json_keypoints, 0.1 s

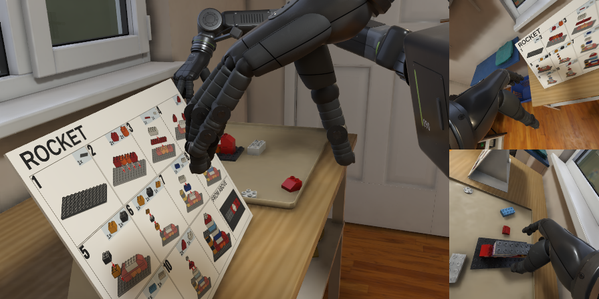R 587 -357 133, -11 2 -99, 55 83 -4, 82, tips 15 -2 124, 23 95 127, 6 96 125, -10 40 66, -21 39 60. L 398 422 279, 0 0 -100, -100 0 0, 96, tips 15 12 123, 21 -106 124, 4 -106 125, -13 -107 122, -28 -104 102. Base. Camera 400 788 406, 10 -94 -32, -99 -10 -3
{"right": {"points": [599.8, -360.0, 252.7, 558.3, -399.6, 135.6, 614.9, -314.5, 131.4], "thumb": [15.5, -1.6, 124.5], "index": [23.1, 95.2, 127.3], "middle": [6.2, 96.3, 125.3], "ring": [-9.7, 40.3, 66.2], "little": [-21.3, 38.9, 59.7]}, "left": {"points": [398.5, 422.3, 398.8, 340.3, 422.3, 278.9, 456.3, 422.3, 278.7], "thumb": [15.1, 12.0, 123.1], "index": [21.1, -105.7, 124.2], "middle": [4.0, -106.2, 125.3], "ring": [-12.5, -106.9, 121.6], "little": [-28.1, -104.4, 102.2]}, "base": [0.0, 0.0, 0.000]}

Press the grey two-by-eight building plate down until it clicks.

{"right": {"points": [594.3, -358.7, 256.5, 542.7, -387.2, 140.2, 623.0, -324.4, 134.0], "thumb": [15.4, 0.0, 124.4], "index": [23.6, 99.8, 125.6], "middle": [6.3, 95.6, 125.3], "ring": [-9.8, 40.5, 66.1], "little": [-20.7, 38.7, 58.9]}, "left": {"points": [399.5, 422.1, 398.8, 341.2, 422.1, 279.0, 457.2, 422.1, 278.7]}}
